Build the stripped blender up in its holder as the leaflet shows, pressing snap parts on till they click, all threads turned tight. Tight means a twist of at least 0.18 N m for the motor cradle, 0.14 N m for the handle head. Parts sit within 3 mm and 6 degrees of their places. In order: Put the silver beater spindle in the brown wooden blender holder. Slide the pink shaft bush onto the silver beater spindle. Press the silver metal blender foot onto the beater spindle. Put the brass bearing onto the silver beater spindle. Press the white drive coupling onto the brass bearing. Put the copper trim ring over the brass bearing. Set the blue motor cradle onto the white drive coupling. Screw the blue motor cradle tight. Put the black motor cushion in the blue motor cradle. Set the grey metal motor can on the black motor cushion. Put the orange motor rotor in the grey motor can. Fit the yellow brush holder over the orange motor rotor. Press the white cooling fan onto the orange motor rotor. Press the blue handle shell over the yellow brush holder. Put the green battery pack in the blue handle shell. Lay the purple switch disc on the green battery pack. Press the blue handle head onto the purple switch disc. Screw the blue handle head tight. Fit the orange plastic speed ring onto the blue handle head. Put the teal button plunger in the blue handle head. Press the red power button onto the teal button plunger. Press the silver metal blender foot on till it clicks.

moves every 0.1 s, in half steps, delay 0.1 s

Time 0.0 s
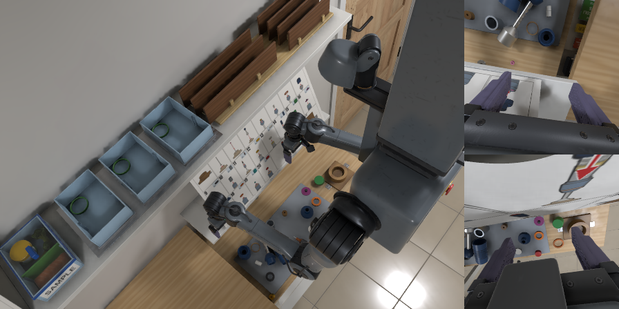C558 R510859468500600500568500573094e592815431 L435862393500600500432500427094e510815343

hold
L498498500501504504500
L496496499499510508500
L493494495500516514500
L491492493499524520500
L489488494499528522500
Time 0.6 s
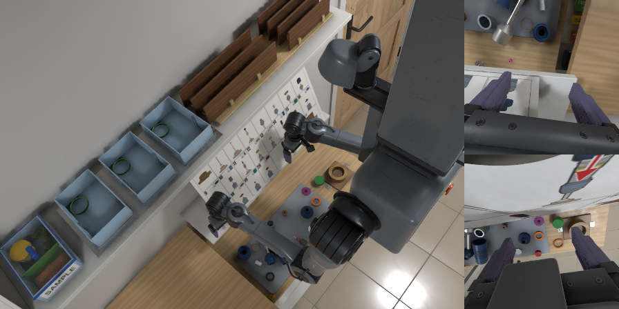C558 R510859468500600500568500573094e592815431 L434860393489599500424492436094e511816337

L487488494500528524500
L487488494500528524500
L489488492497528523500
L489488494497528523500
L489488496498528525500
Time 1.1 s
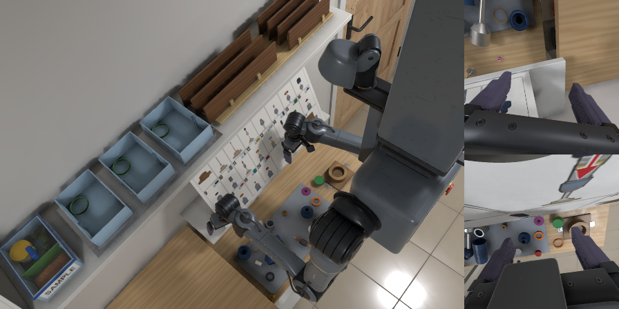C558 R510859468500600500568500573094e592815431 L430857391468595504413473458094e511815324

L489488496496528525500
L489488494493526523500
L489486494493526523500
L489486496494526525500
L489486496493526523500
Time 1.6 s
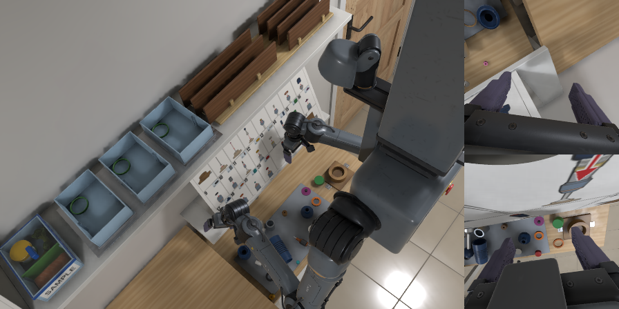C558 R510859468500600500568500573094e592815431 L428854390450586509414453480094e504811309

L489486496491526524500
L491486497491526524500
L489486496489526524500
L491488495489526524500
L491488495489526524500e435440483
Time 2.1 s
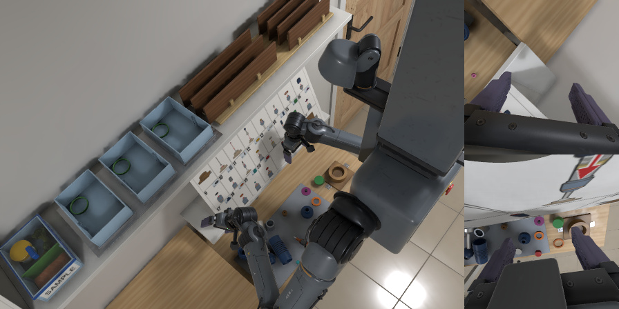C558 R510859468500600500568500573094e592815431 L425850389435574516426433506094e484795294

L491486495487524524500e449452495
L491486497487524524500e460462504
L491486495487524524500e470472504
L493488493485524524500
L493488495486522526500
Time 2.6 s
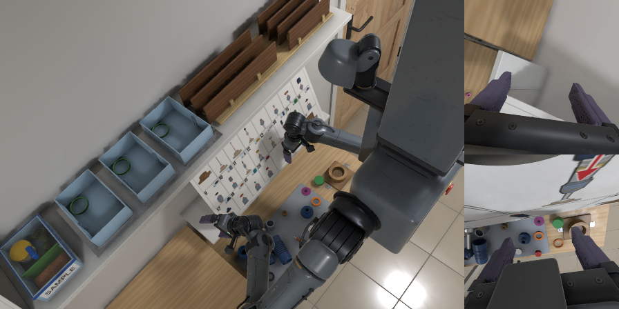C558 R510859468500600500568500573094e592815431 L423846387423559526450420533094e469781292

L491486497486522526500
L493486497486522526500
L493486497486522526500
L493488497483522525500
L493488497483522525500
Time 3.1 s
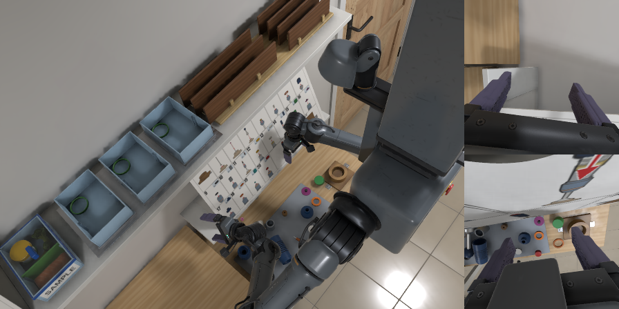C558 R510859468500600500568500573094e592815431 L421842386417543536479417552094e468780292

L495488497486522526500
L496492499486520526500
L496494499486520526500
L496496499484520527500
L497500496483520525500
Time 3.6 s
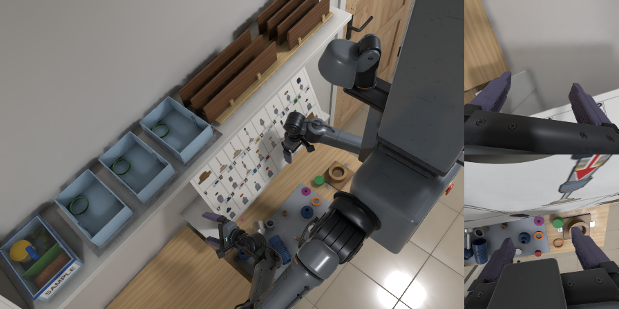C558 R510859468500600500568500573094e592815431 L420840386416530546508424564094e468779291

L498500500485520524500
L498504500484520527500
L498506500484520527500
L500508500486520526500
L500508498486520526500
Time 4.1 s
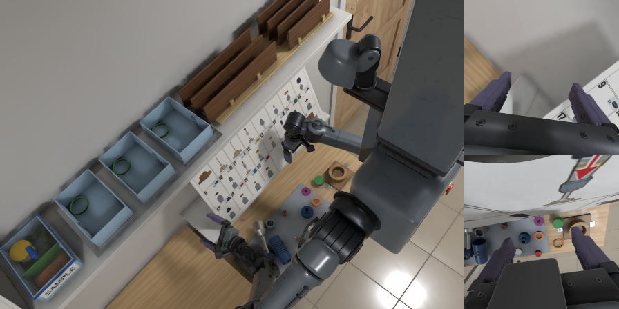C558 R510859468500600500568500573094e592815431 L419841385421516560541442570094e468779291

L500508500484520527500
L498508500484520529500
L498508500486518528500
L500508500486518526500
L502510500486520526500
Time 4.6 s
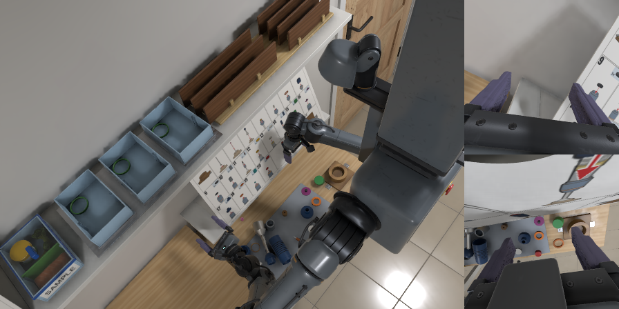C558 R510859468500600500568500573094e592815431 L419843385429507571564464568094e468780292

L500510500486520528500
L500508500486518528500
L502510500484518527500
L502508500485516524500
L500506500490514518500
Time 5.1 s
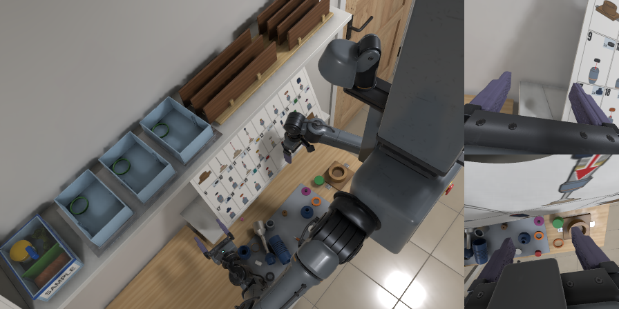C558 R510859468500600500568500573094e592815431 L419846385443501582582495557094e468781294

L500504500496508511500
hold
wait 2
L500500500
B499497500
B496488500
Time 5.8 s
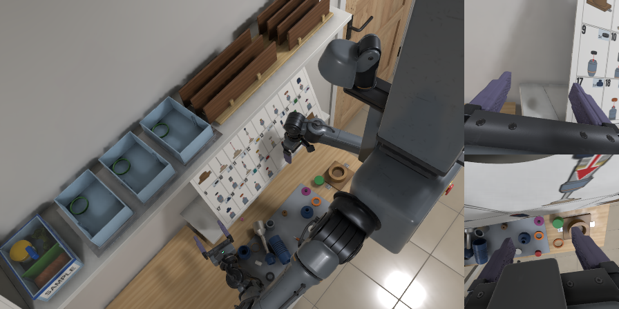C558 R510859468500600500568500573094e592815431 L419846385446500584584500554094e468781294

B493476500
B490464500
B487455500
B484448500
B482443500
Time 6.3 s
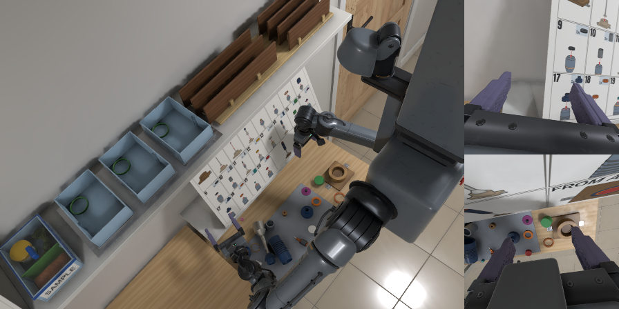C558 R523859476500600500568500573094e605815439 L432846393446500584584500554094e481781302

B482439499
B482439499
B482442500
B484447500
B486453500
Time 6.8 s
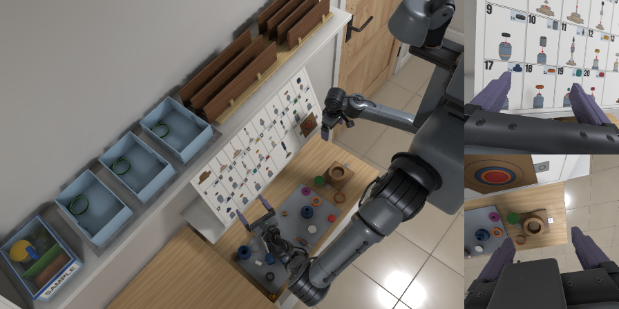C558 R553859494500600500568500573094e634815456 L462846411446500584584500554094e510781319

B488461500
B491472500
B495484500
hold
hold
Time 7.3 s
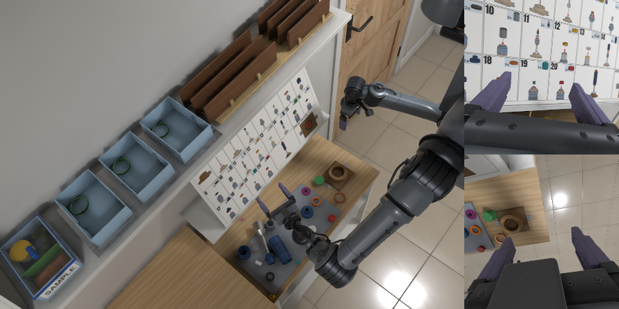C558 R570859504500600500568500573094e652815466 L480847421446500584584500554094e528781329

hold
hold
hold
hold
hold
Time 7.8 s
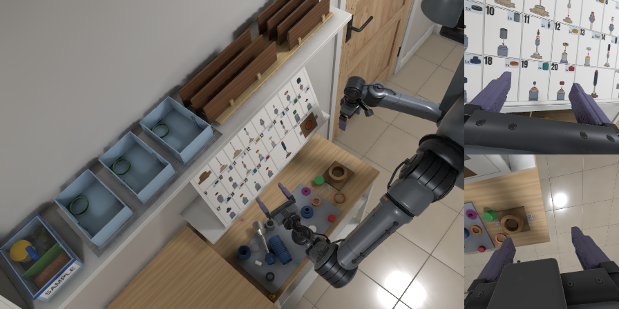C558 R570859503500600500568500573094e651815466 L479846420446500584584500554094e527781329

E489491
E468473
E448456
E444452
E460466
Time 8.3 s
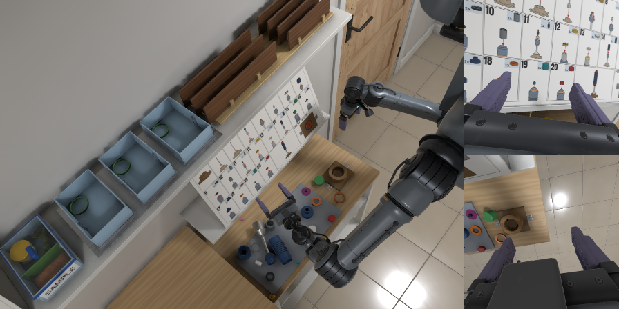C558 R570859504500600500568500573094e651815466 L479846420446500584584500554094e527781329

hold
hold
hold
hold
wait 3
R500506500e500506500 L500506500e500506500
